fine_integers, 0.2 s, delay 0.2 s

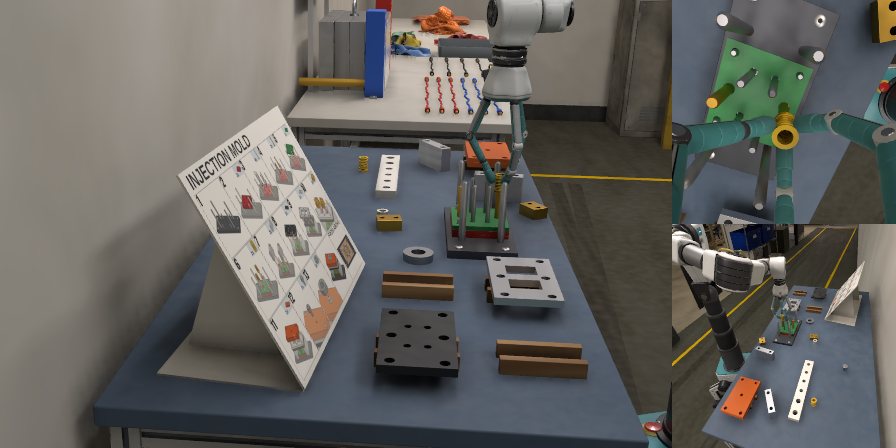R 437 -123 114, -1 1 -100, -86 51 1, 16, tips 0 -14 199, 13 8 199, -12 7 199. Base. Camera 1092 1217 532, -24 -91 -33, -97 25 1
43688,-12257,11412,15597,-27244,-136,1618,0,-1410,19900,1340,768,19870,-1192,721,19926,0,0,0

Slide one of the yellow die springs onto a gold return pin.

43671,-12327,9790,15596,-27251,-136,144,0,-784,19699,254,177,19443,-218,274,19631,3,-11,1
